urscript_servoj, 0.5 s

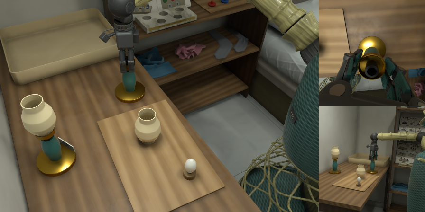R joints 122 35 65 91 -64 -85 40, 793 -148 950, 0 0 -100, 16 -99 0, 55. Torso joints 438. Base. Camera 611 720 1597, 5 -71 -70, -100 -7 0
servoj([2.1268, 0.6079, 1.1422, 1.5902, -1.1200, -1.4814, 0.7066])
rq_move(130)
set_torso([0.438])
set_base([0.000, 0.000, 0.0000])

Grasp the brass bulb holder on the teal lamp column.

servoj([2.2216, 0.5600, 0.9918, 1.5892, -1.0272, -1.3985, 1.7147])
rq_move(152)
set_base([0.000, 0.000, 0.0001])
